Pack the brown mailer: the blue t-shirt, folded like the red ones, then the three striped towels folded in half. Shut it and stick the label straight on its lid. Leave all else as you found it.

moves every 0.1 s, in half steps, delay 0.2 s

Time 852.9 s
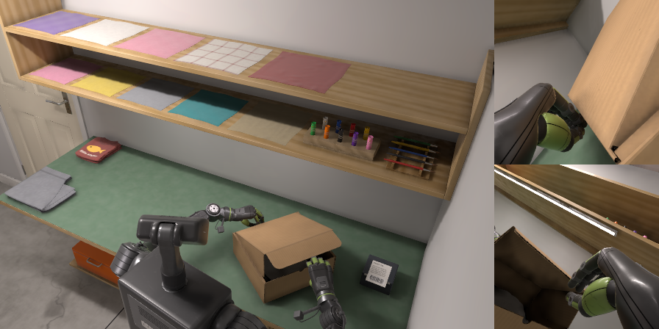C535 R561782499500553585484416552002t515537624i521554626m504555625r488554622l473556609e565776370 L516818589564577506424564492000t512460623i522452625m504450625r488449622l472447609e415796533

R497500494480522482500t500504501
R497500494482520483500t500504499i500497499m500499499
R498500495478512486500t502516494i499490497m500495498
R501500494473504487500t503526487i499485493m500492496
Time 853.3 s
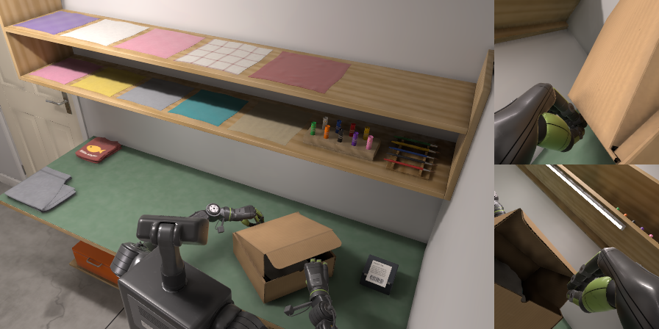C535 R561783497519563575483427566000t515541625i521552626m504551625r488551622l473553609e567772370 L516818589564577506424564492000t512460623i522452625m504450625r488449622l472447609e415796533

R504498493470500488500t503520491i499488495m500494498
R504500493468498491500t502509496i498493497m500498499
R504500493468496491500t501497501i497500500m501501501
R503500495468494491500t501497500
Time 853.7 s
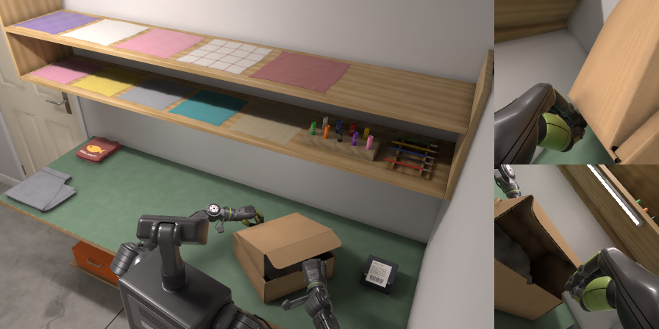C535 R562784496526576559478445580000t514547622i523550625m503549625r488551622l473553609e572760373 L516818589564577506424564492000t512460623i522452625m504450625r488449622l472447609e415796533

R500500496468494491500i500498499
R497500496468494491500
R499500497468494491500m499500500
R499500497468494491500i500499500
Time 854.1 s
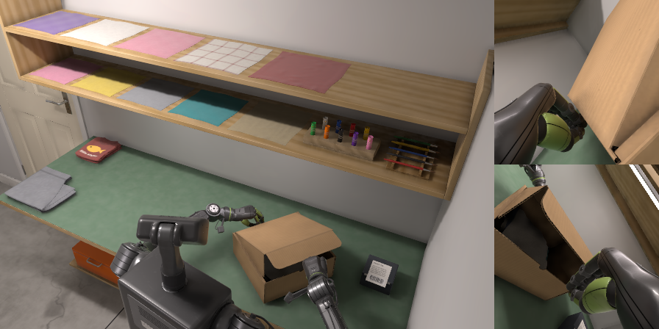C535 R563785495530586541472467590000t514543622i522551625m504550625r488551622l473553609e575760380 L516818589564577506424564492000t512460623i522452625m504450625r488449622l472447609e415796533

R499498497470494492500e515504552
R501498498468494491500
R501500498468496491500
R499502497468496491500
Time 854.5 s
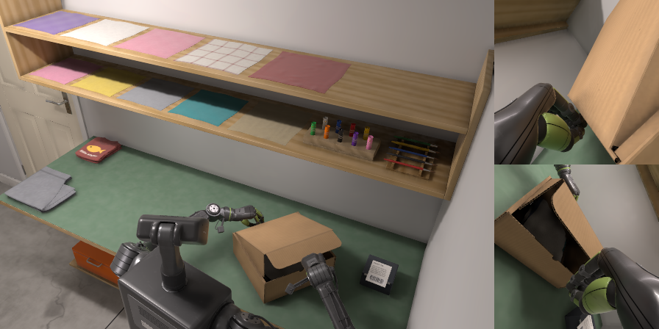C535 R563785494534592521466491594000t514543622i522551626m503549625r488551622l473553609e578762391 L516818589564577506424564492000t512460623i522452625m504450625r488449622l472447609e415796533

R499500497468496491500m501500500
R501500498470496492500
R502498497472496493500
R502498492476496494500
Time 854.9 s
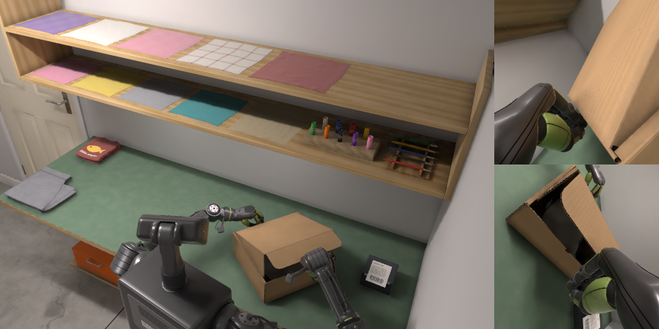C535 R564786493539592501463515592000t514543622i522551626m504549625r488551622l473553609e580762404 L516818589564577506424564492000t512460623i522452625m504450625r488449622l472447609e415796533

R500500491482496495500t500499500
R501500494489498496500t500499500
Rt500500499
Rt500501500
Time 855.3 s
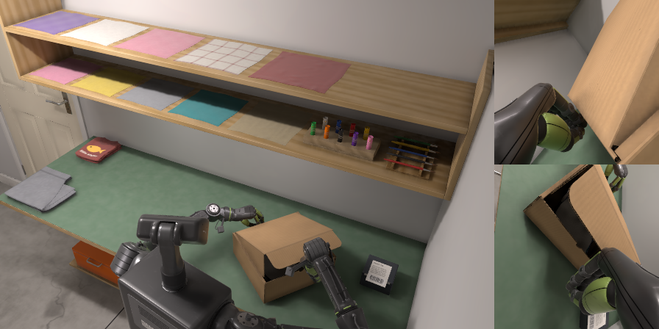C535 R565787492543590489461529587000t514543622i522551626m504549625r488551622l473553609e580761410 L516818589564577506424564492000t512460623i522452625m504450625r488449622l472447609e415796533

Lt502496499
hold
Li500497500
R497498501
R498498503
R498498508
R496500511502500501500
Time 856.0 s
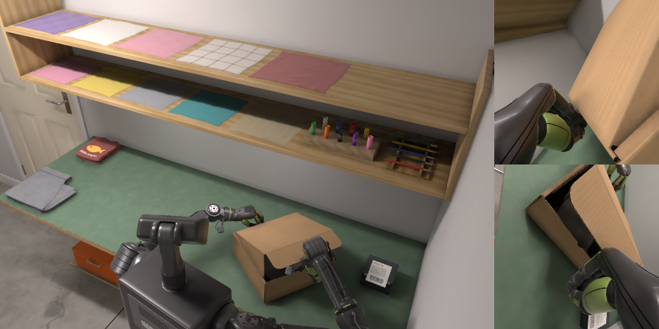C535 R565787492543589489462530587000t514543623i522551626m504550625r488551622l473553609e580761411 L516818589564577506424564492000t513460623i521452625m504450625r488449622l472447609e415796533

R495502513
R495504513502500501500 Lt501497499
R495506513
R494510510
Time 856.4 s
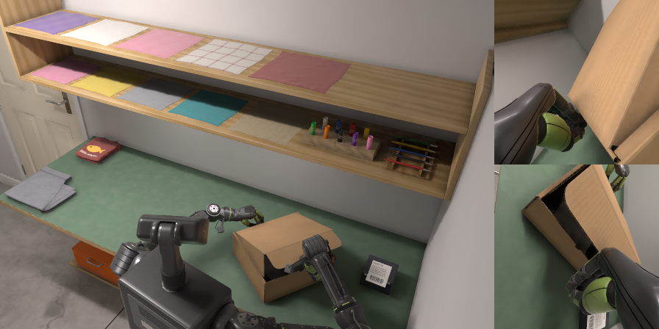C535 R564787495543590489461529588000t514543623i522551626m504550625r488551622l473553609e580762414 L516818589564577506424564492000t513460623i521452625m504450625r488449622l472447609e415796533

R493512508
R493514508
R493516508
R492514510
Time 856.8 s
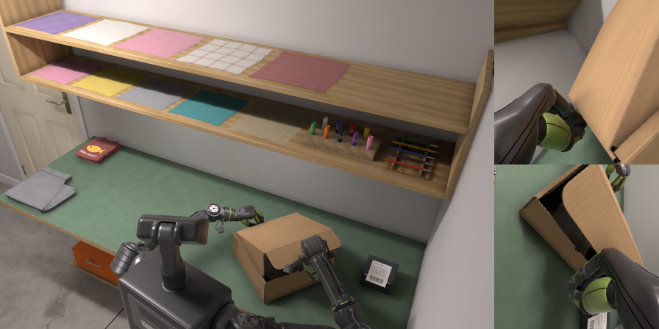C535 R563790497542590490461528588000t514543623i522551626m504549625r488551622l473553609e579763415 L516818589564577506424564492000t512460623i521452625m504450625r488449622l472447609e415796533

R492512510t500500499
R492514510 Li501496500
R491514511
R491512511
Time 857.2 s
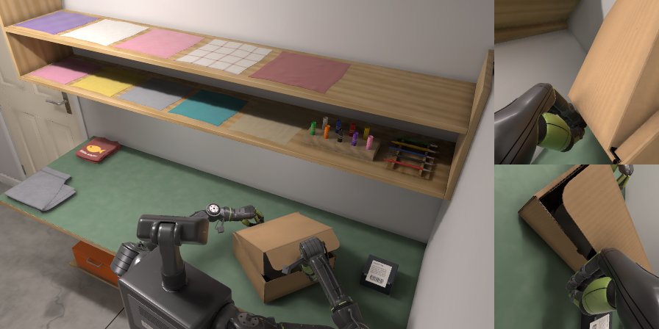C535 R562794499542590490461528588000t514542622i522551626m504549625r488551622l473553609e579765416 L516818589564577506424564492000t512460623i521452625m504450625r488449622l472447609e415796533

R491512511t500501500
R491512511
R491512511
R490512513
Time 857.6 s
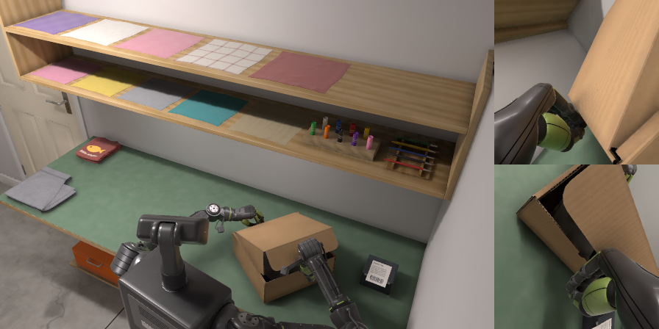C535 R561797501542590490461528588000t514542622i522551626m504548625r488551622l473553609e578767418 L516818589564577506424564492000t512460623i521452625m504450625r488449622l472447609e415796533

R490510513
R490510513
R490510513
R490510513
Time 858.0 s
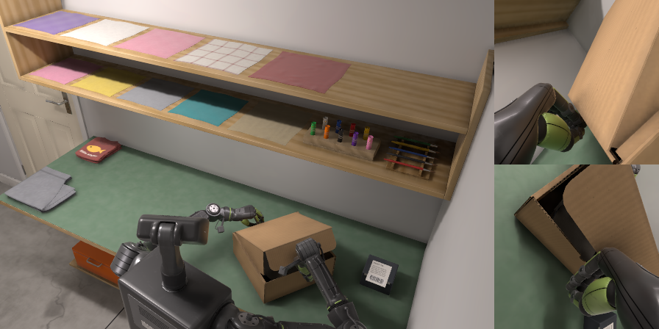C535 R560800504542590490461528588000t514542622i522551626m504548625r488551622l473553609e577768421 L516818589564577506424564492000t512460623i521452625m504450625r488449622l472447609e415796533

R490508513
R491506511
R493504508
R495500504i499498499
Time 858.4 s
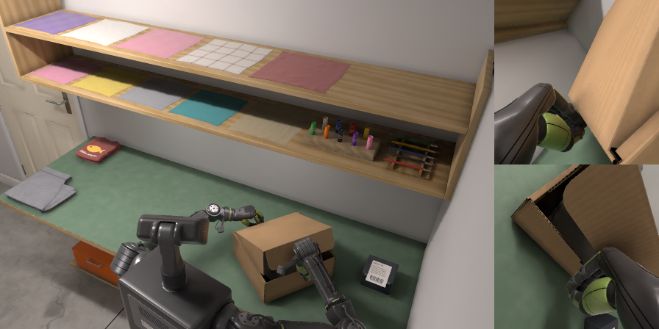C535 R559802507542590490461528588000t514542622i522551626m504549625r488551622l473553609e577770423 L516818589564577506424564492000t512460623i522452625m504450625r488449622l472447609e415796533

hold
R497498501
hold
hold
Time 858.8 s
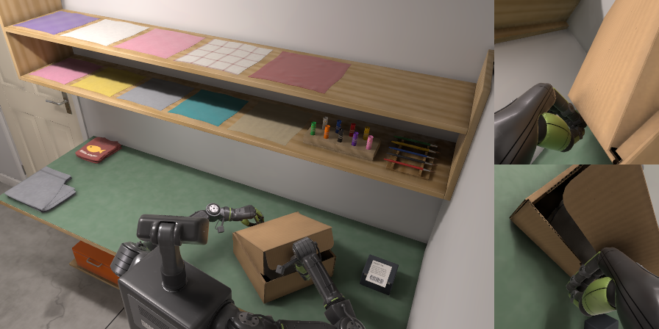C535 R558802507542590490461528588000t514542622i522551625m504549625r488551622l473553609e576770424 L516818589564577506424564492000t512460623i522452625m504450625r488449622l472447609e415796533

hold
R497496501
R496494500497500498500t501500500
R495492502495500497500i500499500
R495492502493500496500t500501500
R494494503493498496500
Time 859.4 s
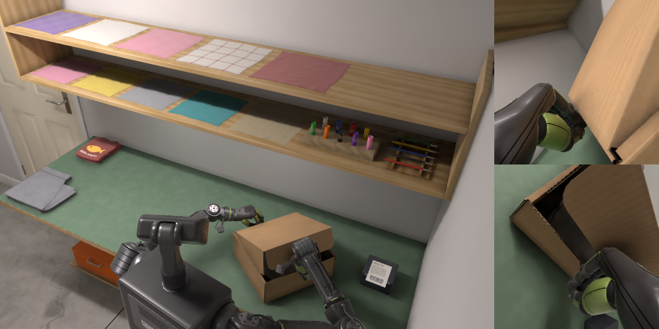C535 R558802507543590489462530587000t514542622i522551625m504549625r488551622l473553609e576769425 L516818589564577506424564492000t512460623i522452625m504450625r488449622l472447609e415796533

R495494502493498496500t500501500
R495496502493500496500
R496498500491500495500 Lt501497499
R496500500491500495500
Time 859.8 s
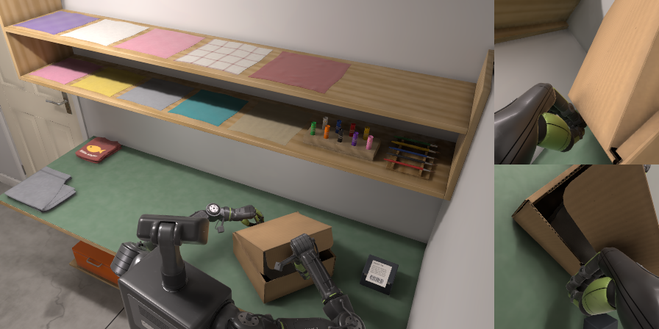C535 R558801508545588485462535586000t514542623i522551626m504549625r488551622l473553609e576769428 L516818589564577506424564492000t512460623i522452625m504450625r488449622l472447609e415796533

R496502500491500495500i499498499
R496506500493498496500
R497510498493498496500
R497514498493500496500
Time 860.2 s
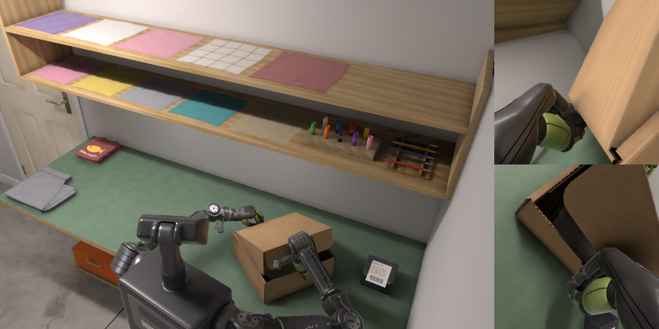C535 R558802507547586480463540584000t514542623i522551626m504549625r488551622l473553609e575768431 L516818589564577507424564492000t512460623i522452625m504450625r488449622l472447609e415796533

R497518498495500497500
R497520498
R497520496497500498500
R497516498
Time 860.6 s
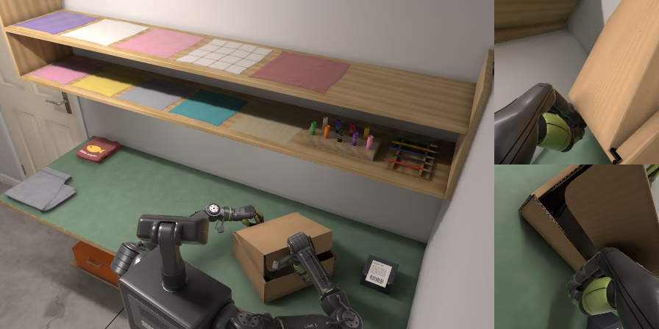C535 R558806507548585478464543583000t514542623i521551626m504550625r488551622l473553609e575770431 L516818589564577506424564492000t512460623i522452625m504450625r488449622l472447609e415796533

R497510498
R496506500
hold
hold
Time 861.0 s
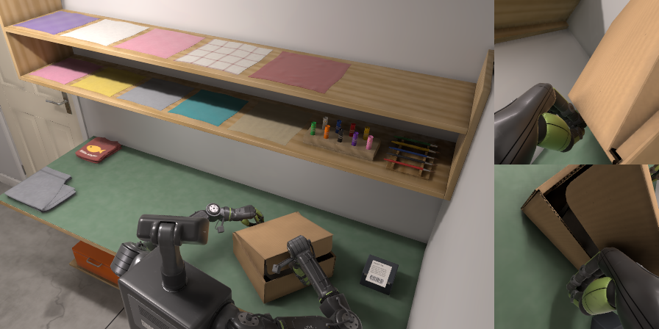C535 R558809507548584477464543583000t514542623i521551626m504550625r488551622l473553609e574771430 L516818589564577506424564492000t512460623i522452625m504450625r488449622l472447609e415796533

hold
R496500500
R496502500
R496506500
R496510500
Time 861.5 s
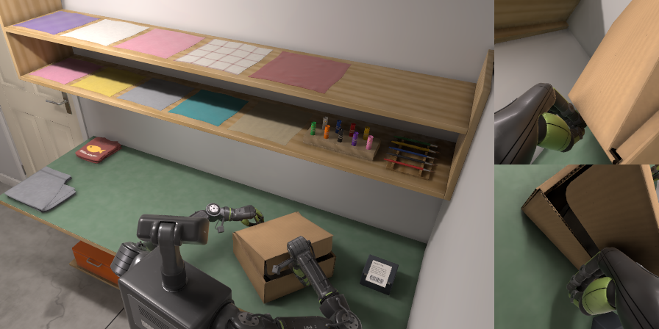C535 R558810507548584477464543583000t514542623i521551626m504550625r488551622l473553609e574771430 L516818589564577506424564492000t512460623i522452625m504450625r488449622l472447609e415796533

R496512500t500500499
R496514500
R496516500
R496516500
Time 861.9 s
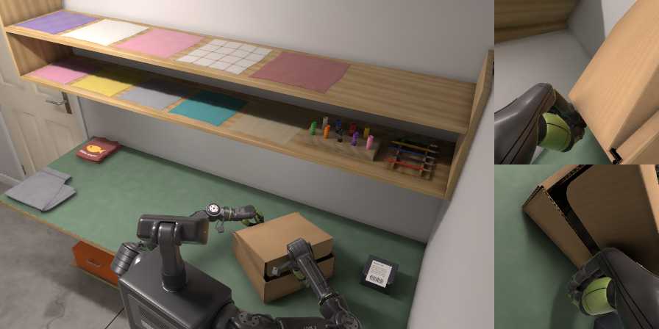C535 R558813506548584477464543583000t514542622i521551626m504549625r488551622l473553609e574772430 L516818589564577506424564492000t512460623i522452625m504450625r488449622l472447609e415796533

R497516498t500501500
R497516496
R498514495
R497512496
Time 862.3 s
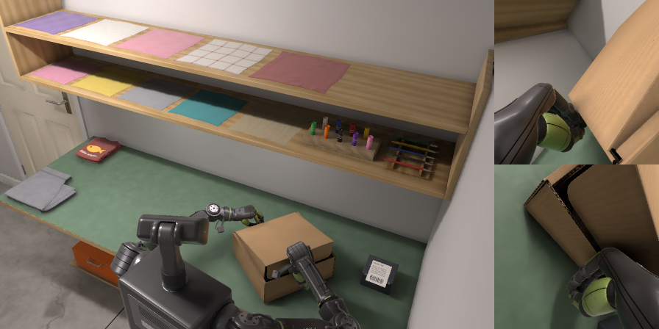C535 R559816506548584477464543583000t514541622i521551625m504549625r488551622l473553609e574774429 L516818589564577507424564492000t512460623i522452625m504450625r488449622l472447609e415796533

R497510496
Re501494507
hold
R496500500
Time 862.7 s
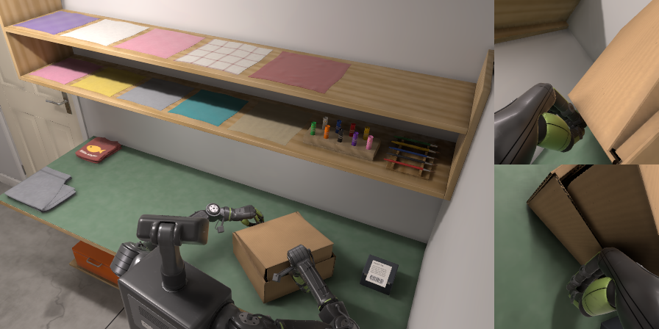C535 R559819505548584477464543583000t514542622i521551625m504549625r488551622l473553609e574774427 L516818589564577507424564492000t512460623i521452625m504450625r488449622l472447609e415796533

hold
hold
R499498493497498498500 L497490501i501496501
R503498483 L492482507499500502500
R510494469t501501500 L489464512500500504500
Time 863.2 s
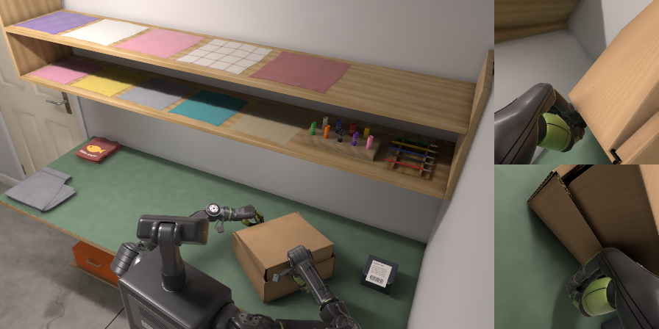C535 R559819505549584477464543583000t514542622i521551625m504550625r488551622l473553609e574774427 L516817589564577506424564492000t512460623i522452625m504450625r488449622l472447609e415796533

R518490460501502498500 L490450510501500507500e487464527
R524486461508506502500 L500434496500500512500
R525484468516508504500 L510426478499500513500
R524482472519510506500 L519434465499500513500
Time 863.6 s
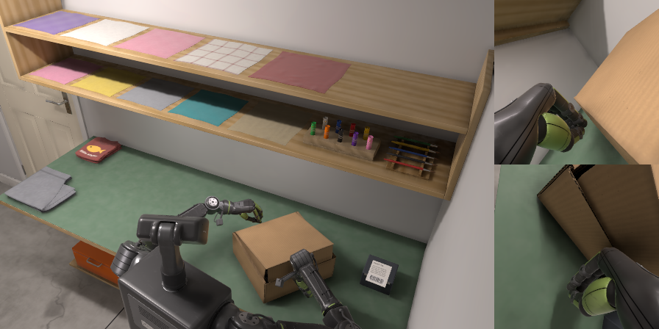C535 R563817498548585478465541584000t514542622i521551625m504550625r488551622l473553609e576772419 L515807591560580506420560492000t512460623i522452625m504450625r488449622l472447609e412789538

R524482474519510506500 L524448456498498512500
R522480478520510504500 L528462449498496512500
R520476481522512505500 L532470442498496512500
R516476484521512507500 L534476434499496511500i500497500
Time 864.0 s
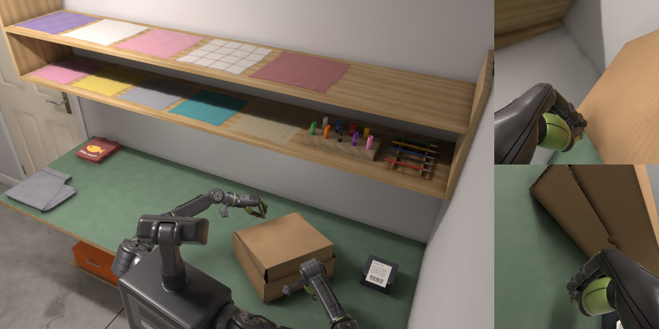C535 R568814493543589488470527592000t514542622i521551625m504550625r488551622l473553609e578770405 L520796582551586506415552490000t512460623i522452625m504450625r488449622l472447609e410781543

R512474486521510507500 L537478429499494511500
R509474489518510505500 L539480426498494512500
R506478494516508504500 L542482425498494512500
R502484497512506502500 L541488427499494511500i501497500
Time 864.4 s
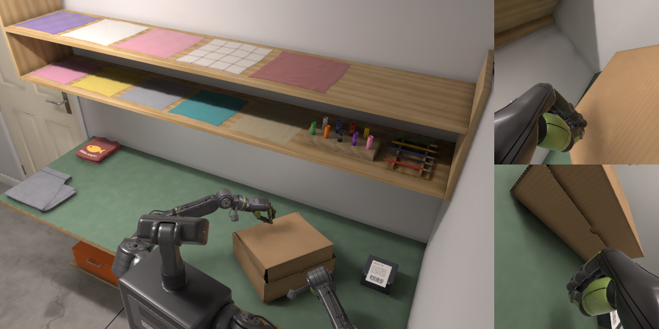C535 R571809491538592499477511597000t514542622i521551625m504550625r488551622l473553609e578767395 L528792568543590507411544486000t512460623i521452625m504450625r488449622l472447609e415778544

R499488497506504501500 L538488427497496510500
L535488428496496511500t502496499
L534488430499496511500t502496500
L535490433499496511500e555488492
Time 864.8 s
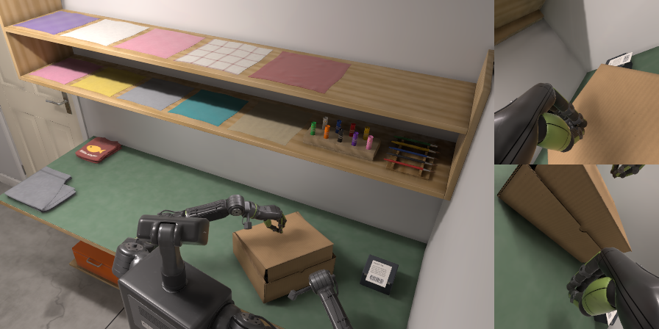C535 R571806490537593503480505598000t514542622i521551625m504550625r488551622l473553609e577765392 L537790552535593507408536482000t513460623i522452625m504450625r488449622l472447609e426777543

L532492433497496510500e556486490
Ri500498499 L530492439498496508500i500498500
L526494446499496506500i500498500
L517494461500498504500
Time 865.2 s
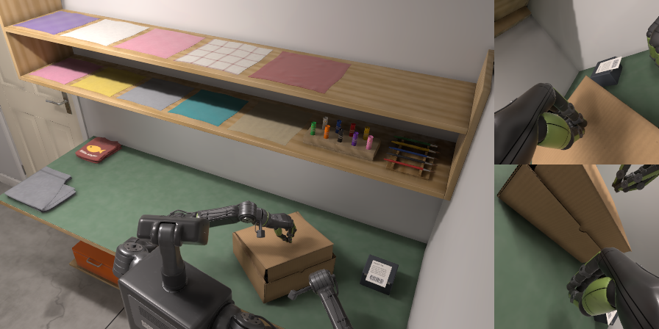C535 R572806490537593503480505598000t514542622i521551625m504550625r488551622l473553609e577765392 L545789538528596506407529478000t513459624i522452625m504450625r488449622l472447609e437775541

L508498477500500504500
L501502489499500502500
L499504497t501497499
L498510499
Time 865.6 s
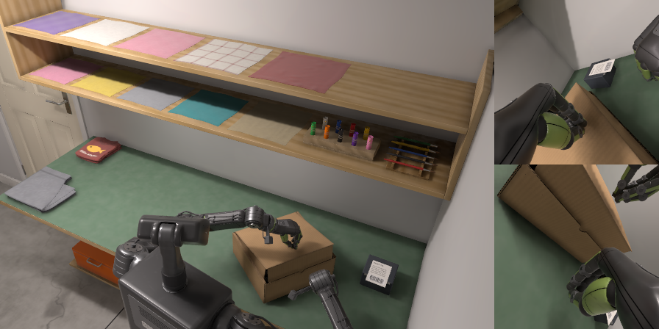C535 R571806490537593503479505598000t514542622i522551625m504550625r488551622l473553609e577765392 L548789533525597506406526477000t513459624i522452625m504450625r488449622l472447609e443774539

L497516498
L497522496
L499526497
L499528497
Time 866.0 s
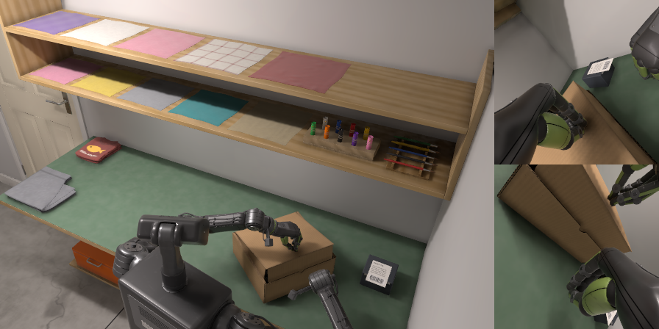C535 R571806490537593503479505598000t514542622i522551625m504550625r488551622l473553609e577765392 L548793532525597506406526477000t513459624i522452625m504450625r488449622l472447609e442776539

L497530496t502492497i500500499m501502499
L497528498t501497499i501497500m501501500
L498528499t501498499
L498528499
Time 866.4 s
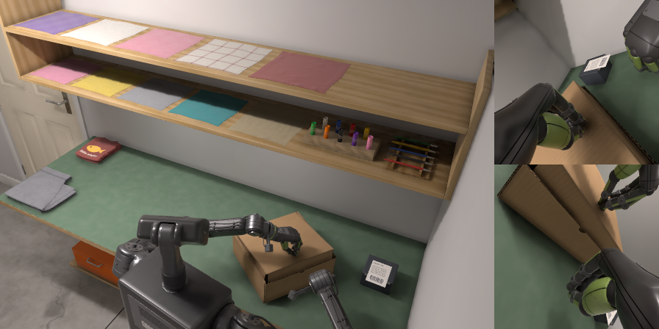C535 R571806490537593503480505598000t514542622i522551625m504550625r488551622l473553609e577765392 L548799532525597506406526477000t513458623i522452625m504450625r488449622l472447609e441780537

L498528499
L498526499
L499520497t501492497i500500499m500503498
L497512496t501498499i500497500m500501499
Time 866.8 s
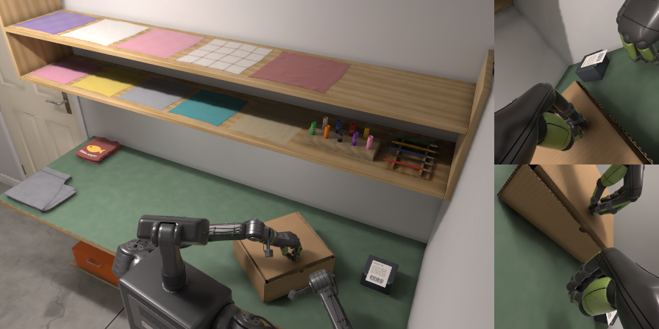C535 R571806490537593503479505598000t514542622i522551625m504550625r488551622l473553609e577765392 L548806531525597506406526477000t513459623i522451625m504450625r488449622l472447609e440783536

Rt501502500 L497508496t501494498i500499499m500502499
L498504499t501498500i500497501m500501500
hold
Li501497500
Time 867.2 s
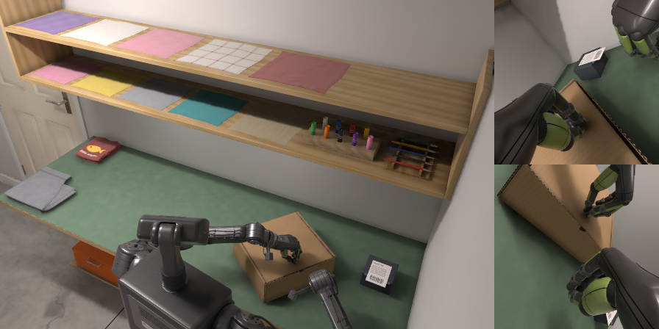C535 R571806490537593503479505598000t514542622i522551625m504550625r488551622l473553609e577765392 L548808531525597506406526477000t513458623i522452625m504449625r488449622l472447609e440784535

Lt502493497i500501498m500503498
Lt503480490i499508495m500507496
Re496518500 Lt503476488i499511494m501508496
R497496501e491536504 Lt502486494i499506497m501505498
Re488546505 Lt501498499i499500500m500503499
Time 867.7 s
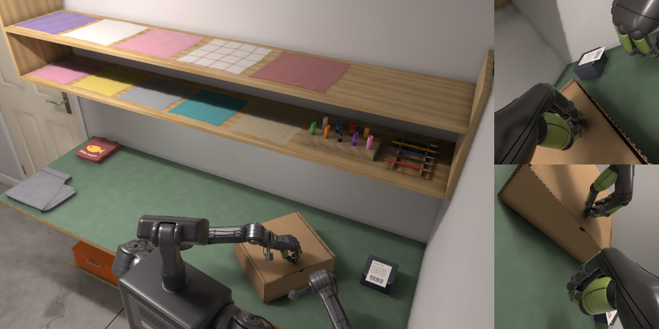C535 R572806490537593503480505598000t514542623i522551625m504550625r488551622l473553609e577767392 L549808531525597506406526477000t513455621i523451624m504450625r488449622l472447609e440784535

Rt500501500e484548507 Lt500505502i498495502m499502499
Re482552508 Lt500505501
Re479554513 Lm500501499
R496498500e475558516
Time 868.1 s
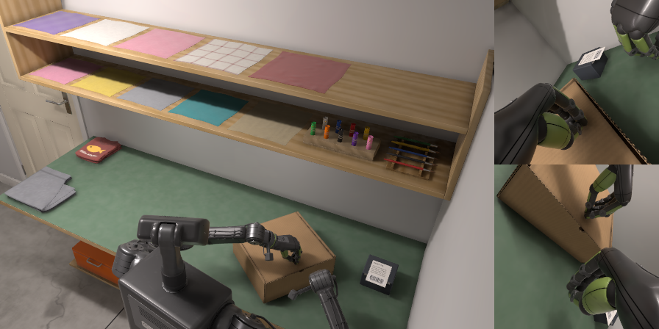C535 R572806490536593503480505598000t514542623i522551625m504550625r488551622l473553609e574777393 L549808531525597506406526477000t513454621i523449625m503449626r488449622l472447609e440784535

Re470560520
Re469562524
R497498501e474548522 Li500501500
Re486524513 Lt499500501m501501500
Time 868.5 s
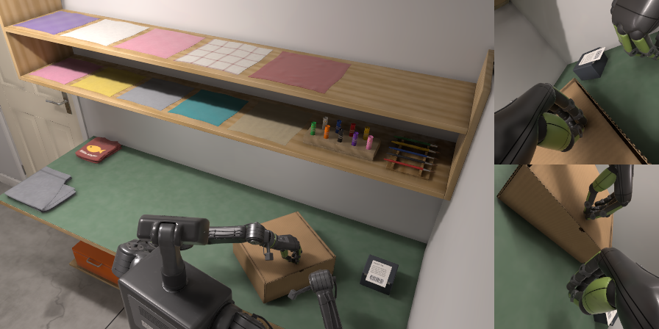C535 R571806490536593503480505598000t514542623i522551625m504550625r488551622l473553609e568790397 L549808531525597506406526477000t514457622i523448625m503450625r488449622l472447609e440784535

hold
hold
Li499501499
hold
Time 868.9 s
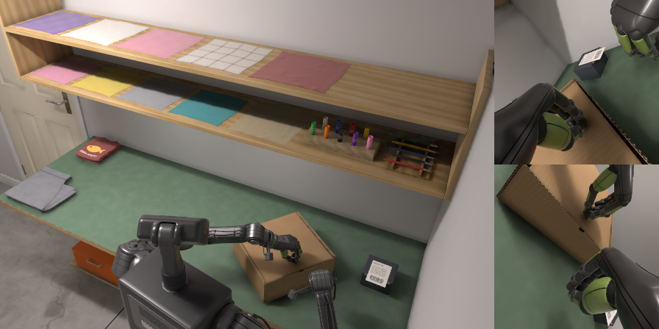C535 R572806490536593503480505598000t514542623i522551625m504550625r488551622l473553609e566793399 L549808531525597506406526477000t514457622i523448626m504449626r488449622l472447609e440784535

R498496499502500501500 L497492498
R500496500505502503500 L495484497
R504494500509504505500t501500500i500499500r500501500l500501500 L489468496i500502500
R506490501514506508500t500498500i500501500m500502500r500502500l500502500 L482454495
R509490500517508511500t500493500i500506500m500507500r500507500l500505500 L474458493501496498500e490484513
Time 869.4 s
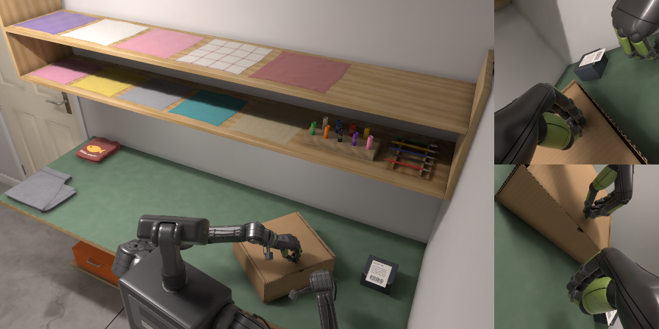C535 R572806491534594506481501598000t514542623i522551625m504550625r488551622l473553609e565793397 L548805531525597506406526477000t514457622i523448625m504449626r488449622l472447609e440783536

R513490501520510513500t500494501m500505500r500504500l500504500 L464476491503488495500i499502499e476500510
R515492502521510516500t500492501i500507500m500507500r500507500l500506500 L449492490502482492500
R513492501521512516500t501496501r500504500 L433498488503480490500
R513492501522512514500t501496501i499504500m500505500r500505500l500505500 L422498489505480491500
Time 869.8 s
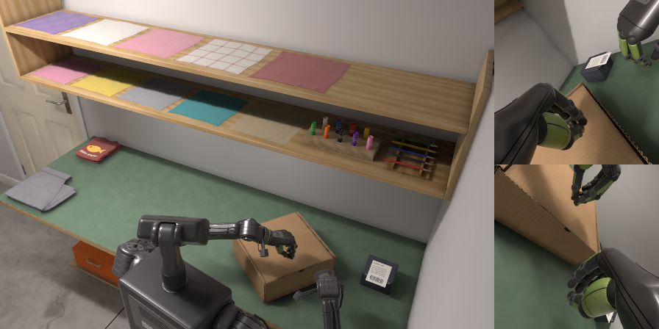C535 R575804491525595517489486598005t514536623i522557625m504556625r488556622l473558609e563794392 L541799529528595510409530471000t513457623i522449625m504449626r488449622l472447609e435783538

R514494499522510514500 L415498489505480491500
R516496500522510514500t500497500i500503500m500503500r500503500l500504500 L409500491505478491500
R516496500522512514500t500499500i500501500m500501500l500502500 L409502491503478490500
R515496497522512514500t500498500i500503500m500503500r500503500l500504500 L415502489503480490500
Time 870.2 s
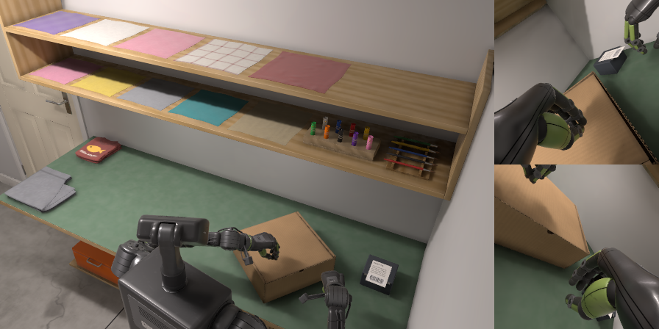C535 R579803492516594531500469595014t515532624i521561625m504561625r488561622l473563609e559798387 L523799526533593518417538458000t513457623i522449625m504449626r488449622l472447609e421790537

R515496497521510516500i500501500m500502500r500502500l500501500e471524491 L422502491505480491500e447516489
R516498495521510512500t500497500i500504500m500504500r500504500l500504500 L437502490505480491500
R515500497522512505500t500499500i500501500m500501500r500501500l500501500 L450504491505480491500i499502499
R514502496523514499500t500495500i500505500m500504500r500504500l500504500 L462514490509482489500
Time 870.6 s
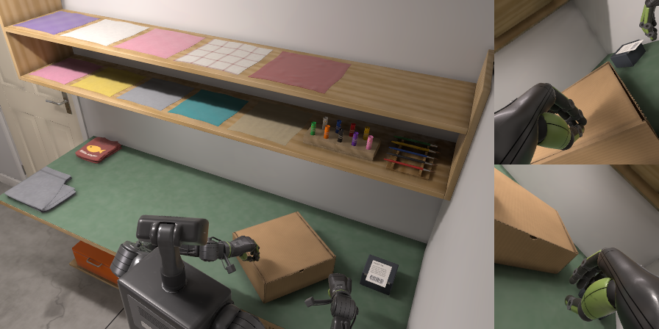C535 R583803491509589544511455588018t515530624i521563625m504564625r488564622l473566609e553802385 L507799524537589526427545448000t513457623i522449625m504449626r488449622l472447609e409795534

R515502494524516495500t500499500i500501500m500501500r500501500l500501500 L470526488513488484500
R513502493524516493500t500495500i500505500m500505500r500505500l500505500 L476540489514492483500
R512502495524516493500t500499500i500501500m500501500r500501500l499501500 L480554491514492483500e451528464
R515504494523516492500t500494500i500505500m500506500r500505500l499505500 L486560492514492483500e460524464
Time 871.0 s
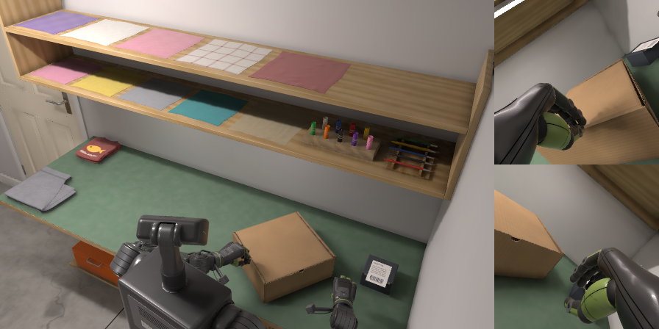C535 R587804491516580558520440577025t515527624i521567625m504567625r488567622l473569609e543809382 L501805522543582537438557446000t513457623i521448625m504449626r488449622l472447609e401801527

R516508493523514492500t501499500i500501500m500501500r500501500l500501500 L494560494513494484500
R516508493522514494500t501495500i500505500m500505500r500505500l500505500 L504556500510498490500
R515508494519514495500t500499500i500501500m500501500r500501500l500501500 L513552505508500493500
R511506497515510494500t500496500i500504500m500504500r500504500l500504500 L515540506506500494500
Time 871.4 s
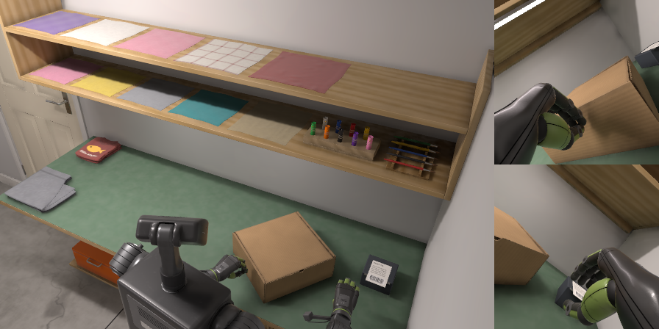C535 R591805489527568568525427563032t515523624i521570625m504571625r488571622l473573609e534814381 L500818522550573546446568450000t513457623i521448625m504449626r488449622l472447609e394806520

R505502498509506496500 L511528504
R503500499505504498500 L505514503
L501504503
hold
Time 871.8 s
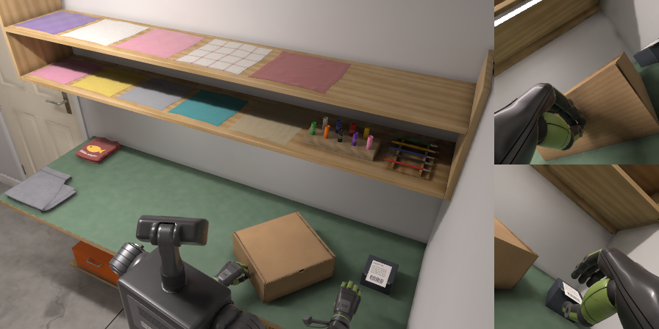C535 R593806489533561572526421556039t515520624i521574625m504574625r488575622l473577609e531815381 L503824523552571548448571452000t513457623i521448625m504449626r488449622l472447609e395808518

R497498498
hold
hold
L501498498
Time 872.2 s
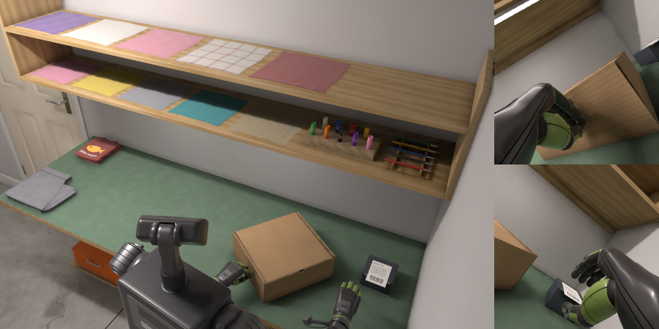C535 R593806489533561572526421555040t515520624i521574625m504575625r488575622l473577609e530815381 L503825523552571548448571452000t513457623i521448625m504449626r488449622l472447609e395808518

L504498497500502500500
L509498496500506500500
L514498492501510498500
L520498488501510498500e516498509
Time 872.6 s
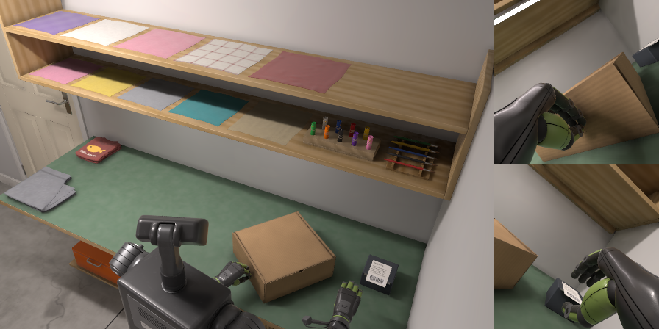C535 R593806489533561572526421555040t515520624i521574625m504575625r488575622l473577609e530815381 L504825522553571547447570453000t513457623i521448625m504449626r488449622l472447609e395808518

L525498489e527502506
L528496490500500500500i500502500
R500498500 L530498491
L532498492500498500500
